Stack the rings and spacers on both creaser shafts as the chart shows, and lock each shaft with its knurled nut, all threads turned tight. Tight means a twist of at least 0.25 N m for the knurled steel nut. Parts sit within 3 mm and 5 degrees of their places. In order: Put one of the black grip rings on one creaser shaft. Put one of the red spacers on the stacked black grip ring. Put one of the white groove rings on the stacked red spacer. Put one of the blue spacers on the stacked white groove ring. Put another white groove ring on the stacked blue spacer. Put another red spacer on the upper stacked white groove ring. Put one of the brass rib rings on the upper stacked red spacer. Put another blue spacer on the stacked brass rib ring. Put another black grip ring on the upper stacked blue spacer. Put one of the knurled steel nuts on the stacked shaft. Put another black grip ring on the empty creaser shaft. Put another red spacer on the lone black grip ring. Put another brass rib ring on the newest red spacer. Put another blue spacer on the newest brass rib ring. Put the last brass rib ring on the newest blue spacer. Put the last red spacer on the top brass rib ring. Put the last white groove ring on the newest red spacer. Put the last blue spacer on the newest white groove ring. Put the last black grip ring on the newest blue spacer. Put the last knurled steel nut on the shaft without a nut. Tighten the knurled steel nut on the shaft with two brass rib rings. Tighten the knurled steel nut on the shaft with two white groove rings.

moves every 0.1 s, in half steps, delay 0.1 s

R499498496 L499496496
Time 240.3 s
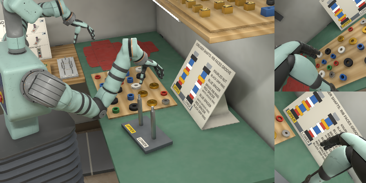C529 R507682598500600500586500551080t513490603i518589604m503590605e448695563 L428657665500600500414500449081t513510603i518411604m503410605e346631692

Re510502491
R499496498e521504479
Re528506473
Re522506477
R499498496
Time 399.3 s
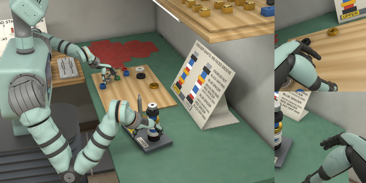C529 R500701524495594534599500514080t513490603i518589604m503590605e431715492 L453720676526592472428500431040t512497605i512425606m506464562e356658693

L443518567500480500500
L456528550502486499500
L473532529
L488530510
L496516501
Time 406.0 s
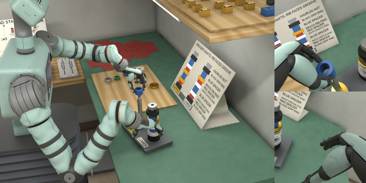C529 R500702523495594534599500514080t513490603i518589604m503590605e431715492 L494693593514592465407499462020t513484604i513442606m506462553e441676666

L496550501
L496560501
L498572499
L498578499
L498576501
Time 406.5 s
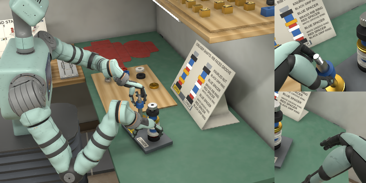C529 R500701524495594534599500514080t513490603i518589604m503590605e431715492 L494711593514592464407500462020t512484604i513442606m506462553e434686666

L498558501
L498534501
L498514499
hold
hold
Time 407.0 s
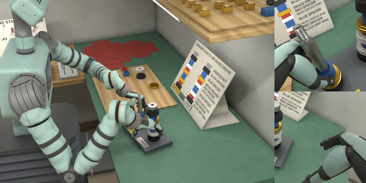C529 R500701523495594534599500514080t513490603i518589604m503590605e431715492 L493722593514592465407500462020t513484604i513442606m506462553e429692665

hold
L498498501t501493499i501507498
Lt500499500i500500501
Lt500501500i500499500
Lt500502500i500499500
Lt500502500i500499499
L498492501t500503500i500498500
L498480501t500508500i500490500m500501503
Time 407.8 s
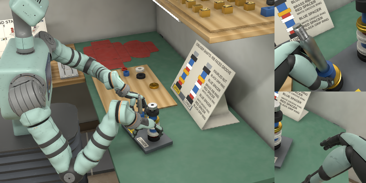C529 R500701523495594534599500514080t513490603i518589604m503590605e431715492 L493722593514592464407500462024t512487604i513439606m506462553e429692665

L498464501t500513500i500485500m500501506
L497434503t500514500i500484499m500501507e523474506
L495408506t500508500e532462509
L496396507i500495500m500500504e534454509
L498394513e532446511
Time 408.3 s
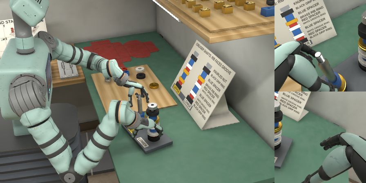C529 R500702523495594534599500514080t513490603i518589604m503590605e431715492 L493706594514592464407500462046t512501604i513421605m506464560e433687666

L497404534
L498416559
L500432579
L502446593
L503458601
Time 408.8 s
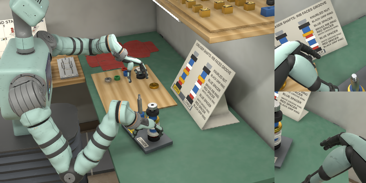C529 R500701523495594534599500514080t513490603i518589604m503590605e431715492 L493683609514592464407500462047t512501604i513420606m506464562e434672676

L505466603e437480550
L510482604e438494537
L513502602e438502531
L517524599e445516518
L521542594e453528510
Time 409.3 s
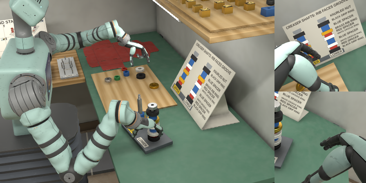C529 R500701524495594534599500514080t513490603i518589604m503590605e431715492 L497679638514592464407499462047t512501604i513420606m506464562e417667689

L523556585e465536500
L523566579
L522570575
L523572572
L523572572504500499500
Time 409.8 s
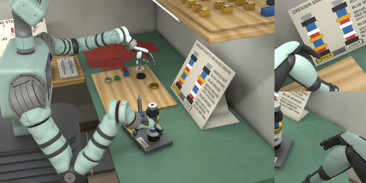C529 R500701524495594534599500514080t513490603i518589604m503590605e431715492 L503697662514592464407499462047t512501604i513420606m506464562e407675690

L523572572
L523572572
L523570570
L520574561
L517574545
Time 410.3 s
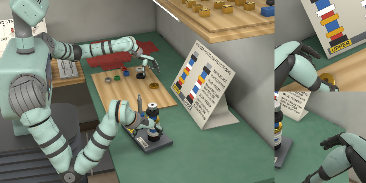C529 R500701524495594534599500514080t513490603i518589604m503590605e431715492 L510717683514592465407500463047t512501604i513420606m506464562e408682686

L511556524
L504538505
L499518498
L499502496
hold
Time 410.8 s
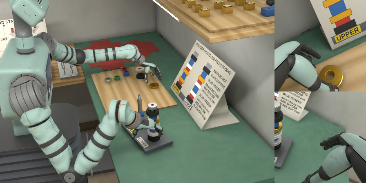C529 R500701524495594534599500514080t513490603i518589604m503590605e431715492 L512730689514593465407500462047t512501604i513420606m506464562e412687682

hold
hold
hold
L499494496
hold
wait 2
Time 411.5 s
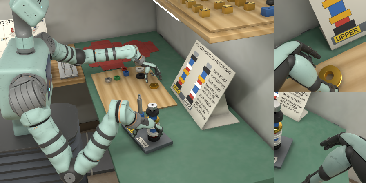C529 R500701524495594534599500514080t513490603i518589604m503590605e431715492 L512729688514593465407500462047t512501604i513420606m506464562e412687681

L498508499t500495500i500504500
L498522499
L497526497t500495500i500504500
L498524499t500495500i500504500
L498518499t500495500i500504500
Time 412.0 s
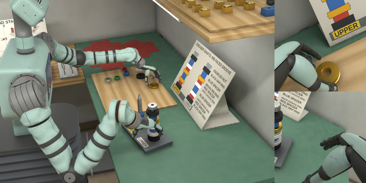C529 R500701524495594534599500514080t513490603i518589604m503590605e431715492 L512735688514593465407500463040t512497604i513425606m506464562e412688680

L499508496i500504500
L498502499t500496500i500504500
Lt500497500i500504500
Lt500496500i500504500
Lt500501500i500499500
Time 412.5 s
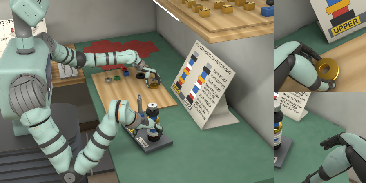C529 R500701524495594534599500514080t513490603i518589604m503590605e431715492 L512737688514593465407500462032t512491604i513430606m506464562e412689679

Lt501494500i501506500
Lt501487499i501513499m500500498
Lt501482497i501518497m500500497
Li501517497
Lt501481497i502519497m500500497
L499494498m500500497
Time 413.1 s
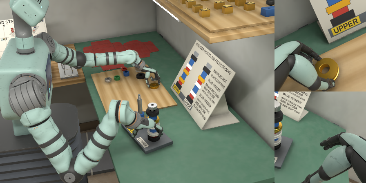C529 R500701524495594534599500514080t513490603i518589604m503590605e431715492 L512737688514593465407500462029t512489604i512432605m506464559e412689679

L499480498
L499462496m500500497
L499444484
L503430466
L509434439t502481497m500500498
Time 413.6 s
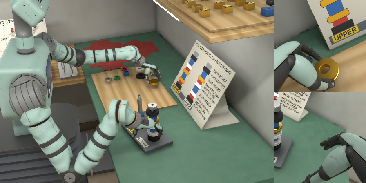C529 R500701524495594534599500514080t513490603i518589604m503590605e431715492 L512728686514593465407500462029t512489604i513432606m506464555e412687681

L513446415
L515454402e523508485
L516456397500500500500t503481497m500499499
L516456397
L514456400
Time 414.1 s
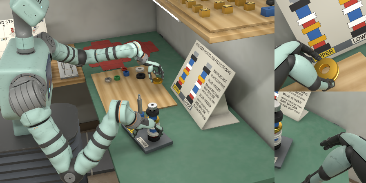C529 R500701524495594534599500514080t513490603i518589604m503590605e431715492 L517715661514593466408500462029t512489604i513432606m506463553e415687680

L506456398
L497454399
L485454400
L474454403
L460454407
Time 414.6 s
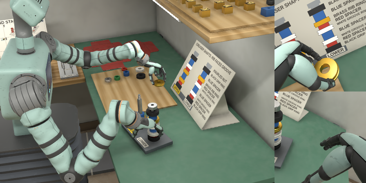C529 R500701524495594534599500514080t513490603i518589604m503590605e431715492 L516704634514593466408500462029t513489604i513432606m506463553e424688673

L447456413
L435458421
L427460430
L422464440
L423468450
